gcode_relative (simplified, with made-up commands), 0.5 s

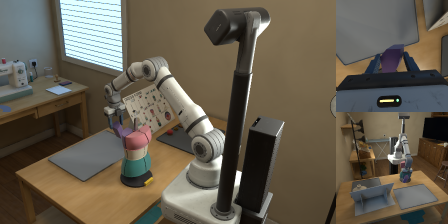R 691 -170 199, 1 -8 -100, -30 -95 7, 58. Base. Camera -305 964 977, 46 -78 -42, -86 -52 4

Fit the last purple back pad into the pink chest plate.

G91 G1 X-48.4 Y10.9 Z35.8 A6.5 B4.4 C31.4 S51.5
